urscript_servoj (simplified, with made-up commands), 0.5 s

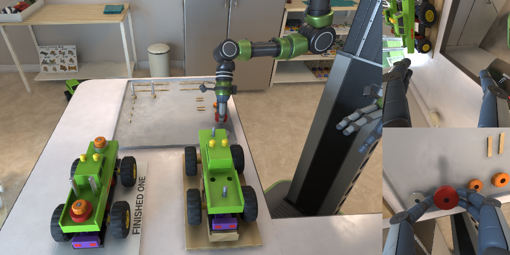R joints 25 -19 112 36 -80 108, 360 -283 961, -2 -2 -100, -70 -71 3, 39, tips 0 -29 145, 12 26 146, -12 27 146. L joints -21 -40 145 0 -100 1, 298 141 1100, 65 -24 -72, -68 25 -69, 126, tips 0 75 145, 12 -74 147, -12 -74 147. Torso joints 831. Base. Camera 965 287 1567, -49 -61 -63, -78 63 0
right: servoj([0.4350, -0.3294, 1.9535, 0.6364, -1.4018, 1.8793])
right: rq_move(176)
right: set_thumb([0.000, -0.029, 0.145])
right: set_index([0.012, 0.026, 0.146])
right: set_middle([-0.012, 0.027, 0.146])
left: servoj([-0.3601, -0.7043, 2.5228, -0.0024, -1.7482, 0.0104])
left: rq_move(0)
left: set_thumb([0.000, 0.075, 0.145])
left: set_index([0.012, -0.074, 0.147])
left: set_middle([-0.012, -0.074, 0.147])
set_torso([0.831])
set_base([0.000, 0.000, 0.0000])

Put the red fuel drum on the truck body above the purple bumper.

right: servoj([0.4114, -0.2683, 2.3090, 0.6321, -1.7240, 2.1381])
right: rq_move(206)
right: set_thumb([0.000, -0.014, 0.140])
right: set_index([0.012, 0.015, 0.143])
right: set_middle([-0.012, 0.015, 0.143])
set_base([0.000, 0.000, 0.0002])
